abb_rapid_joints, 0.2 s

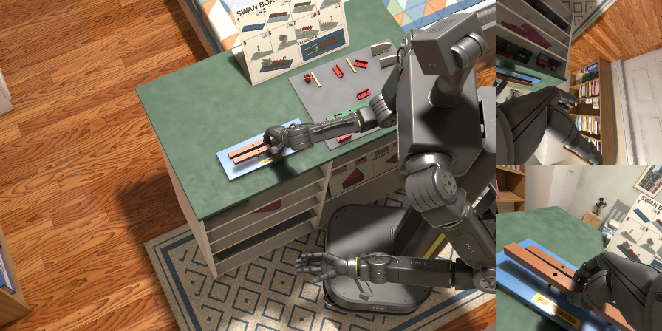R joints 3 0 -22 89 -35 -75 91, 481 -145 66, 22 12 -97, 51 -86 0, 13, tips 13 24 104, 20 50 105, 5 50 105, -8 36 47, -18 35 43. L joints -51 24 9 124 -104 -7 -11, 342 346 222, 88 38 28, -46 52 72, 81, tips 13 10 103, 18 -89 104, 3 -90 105, -11 -90 102, -24 -88 86. Torso joints 913. Base. Camera 423 824 1866, 6 -44 -90, -100 -8 -3
T_ROB_R: MoveAbsJ [2.7,0.1,-22.1,89.2,-35.0,-74.7,91.0], vmax, fine, tool0;
T_ROB_R: g_MoveTo 13.5;
T_ROB_R: Set_thumb [12.9,23.9,104.4];
T_ROB_R: Set_index [20.2,50.1,105.4];
T_ROB_R: Set_middle [5.5,49.7,105.4];
T_ROB_R: Set_ring [-8.2,35.8,47.2];
T_ROB_R: Set_little [-18.3,35.0,43.0];
T_ROB_L: MoveAbsJ [-50.7,23.6,8.9,123.7,-104.0,-6.9,-11.3], vmax, fine, tool0;
T_ROB_L: g_MoveTo 80.6;
T_ROB_L: Set_thumb [12.7,10.4,103.3];
T_ROB_L: Set_index [17.7,-89.1,104.2];
T_ROB_L: Set_middle [3.3,-89.6,105.2];
T_ROB_L: Set_ring [-10.5,-90.1,102.1];
T_ROB_L: Set_little [-23.6,-87.9,85.7];
Set_torso [913.4];
Set_base [0.0,0.0,0.0];

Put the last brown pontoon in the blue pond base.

T_ROB_R: MoveAbsJ [3.2,0.3,-21.8,88.6,-34.1,-74.6,90.1], vmax, fine, tool0;
T_ROB_R: g_MoveTo 0.5;
T_ROB_R: Set_thumb [13.9,35.9,101.4];
T_ROB_R: Set_index [19.1,44.3,103.5];
T_ROB_R: Set_middle [5.2,41.8,101.5];
T_ROB_R: Set_ring [-8.2,36.5,46.4];
T_ROB_R: Set_little [-17.9,34.2,43.7];
T_ROB_L: Set_thumb [12.6,10.3,103.3];
T_ROB_L: Set_index [17.8,-89.0,104.3];
T_ROB_L: Set_middle [3.3,-89.5,105.3];
Set_base [0.1,-0.1,0.0];
